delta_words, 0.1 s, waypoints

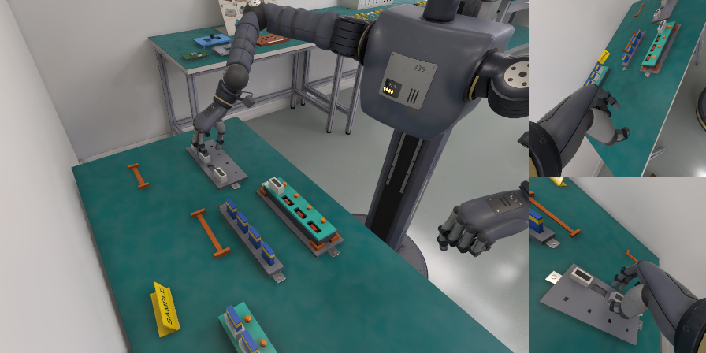R -155 574 815, 0 100 0, -84 0 -55, 26, tips 15 27 124, 24 67 126, 6 68 125, -10 40 66, -21 39 60. L 356 463 367, 1 100 0, 100 -1 -2, 27, tips 15 -18 124, 15 -76 125, 7 -43 74, -10 -40 66, -21 -39 59. Base. Camera 646, 1 64 77, 100 -1 0

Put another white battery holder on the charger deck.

R left 25 down 9 away 19 cw 2 tipleft 1 open 1t499500500i500500500m500499500r500500500l500500500 L left 1 tipaway 0 open 1t500500500i500500500m500500500r500500500l500500500 B500500500
